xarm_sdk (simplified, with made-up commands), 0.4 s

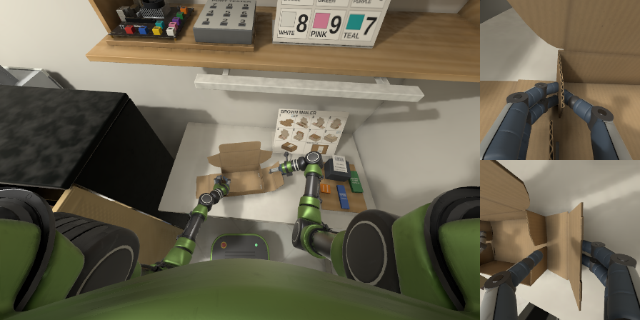R 501 -211 108, 20 34 -92, 17 -94 -31, 53, tips 0 -35 146, 12 36 147, -12 34 147. L 495 106 40, 82 4 -57, 5 -100 0, 0, tips 0 6 144, 12 -8 145, -12 -7 146. Base. Head 0 60. Camera 96 -1 950, 50 0 -87, 0 -100 0
right.set_servo_cartesian([501.1, -210.9, 107.8, -161.6, -14.1, 5.8])
right.set_gripper_position(358)
right.move_thumb(0.0, -35.2, 145.8)
right.move_index(11.5, 35.7, 147.0)
right.move_middle(-11.5, 34.2, 146.8)
left.set_servo_cartesian([494.5, 105.9, 40.0, -180.0, -55.5, 2.7])
left.set_gripper_position(0)
left.move_thumb(0.0, 6.4, 144.1)
left.move_index(11.5, -8.0, 144.8)
left.move_middle(-11.5, -6.8, 146.2)
base.move(0.0, 0.0, 0.0)
head.move(-0.1, 59.9)

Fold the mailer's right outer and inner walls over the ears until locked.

right.set_servo_cartesian([497.9, -155.3, 147.0, -160.6, -19.7, 6.0])
right.set_gripper_position(352)
right.move_thumb(0.0, -35.0, 145.9)
right.move_index(11.5, 34.3, 146.8)
right.move_middle(-11.5, 34.4, 146.8)
left.set_servo_cartesian([493.7, 105.1, 31.8, -179.9, -56.0, 2.2])
left.move_thumb(0.0, -20.2, 126.9)
left.move_index(11.5, 14.8, 133.7)
left.move_middle(-11.5, 15.1, 134.2)
base.move(0.1, 0.1, 0.0)
